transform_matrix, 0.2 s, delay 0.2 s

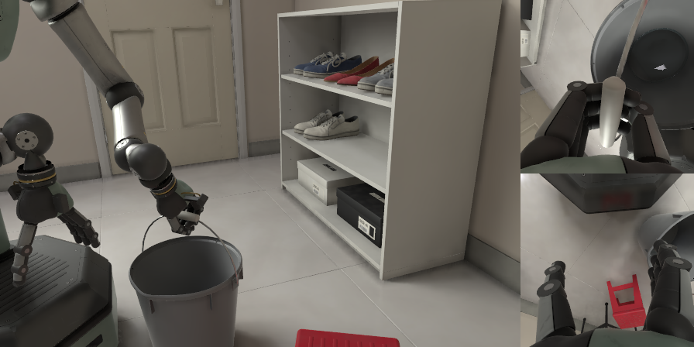R 327 -38 419, 0 0 -100, 0 100 0, 126, tips 0 -75 145, 23 74 147, 0 74 147, -23 74 147. L 412 272 353, 2 50 -86, -4 -86 -50, 0, tips 0 5 142, 23 21 99, 0 17 105, -23 22 99. Camera 987 -477 814, -42 84 -34, 90 44 -4
right matrix: -1.000 0.000 -0.002 0.327 0.000 1.000 -0.003 -0.038 0.002 -0.003 -1.000 0.419; gripper: 0.126; thumb: 0.000 -0.075 0.145; index: 0.023 0.074 0.147; middle: 0.000 0.074 0.147; ring: -0.023 0.074 0.147
left matrix: 0.999 -0.038 0.016 0.412 -0.041 -0.863 0.504 0.272 -0.005 -0.504 -0.864 0.353; gripper: 0.000; thumb: 0.000 0.005 0.142; index: 0.023 0.021 0.099; middle: 0.000 0.017 0.105; ring: -0.023 0.022 0.099

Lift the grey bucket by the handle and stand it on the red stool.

right matrix: -1.000 0.000 -0.002 0.327 0.000 1.000 -0.002 -0.038 0.002 -0.002 -1.000 0.419
left matrix: 0.990 -0.116 0.078 0.433 -0.139 -0.848 0.511 0.259 0.007 -0.517 -0.856 0.399; thumb: 0.000 -0.004 0.137; index: 0.023 0.022 0.092; middle: 0.000 0.021 0.098; ring: -0.023 0.022 0.093
